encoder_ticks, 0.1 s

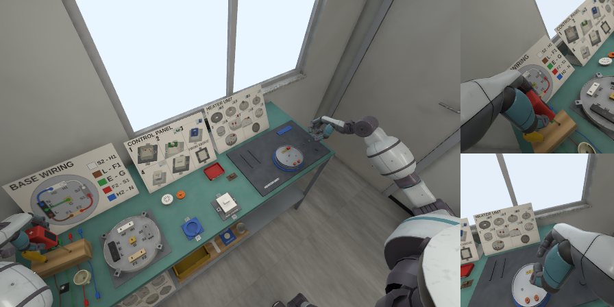R joints 4 53 24 108 69 -62 40, 610 -535 232, 28 58 -76, 90 -44 0, 6, tips 24 40 133, 27 77 135, 9 55 93. L joints 67 46 -10 50 61 -83 -42, 800 666 251, -1 -2 -100, -92 39 0, 35, tips 30 -29 154, 29 -86 155, 6 -82 153. Torso joints 552. Base. Camera 236 290 1034, 50 -39 -78, -58 -81 3
2096,2651,2316,3273,2834,1348,2507,6,24,40,133,27,77,135,9,55,93,2811,2567,1940,2616,2739,1100,1566,35,30,-29,154,29,-86,155,6,-82,153,552,0,0,2048

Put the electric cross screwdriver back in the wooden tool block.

2095,2651,2317,3273,2835,1348,2506,6,24,39,133,27,77,135,9,55,93,2805,2567,1941,2616,2740,1104,1563,20,31,-56,146,29,-65,149,6,-76,151,552,0,0,2048
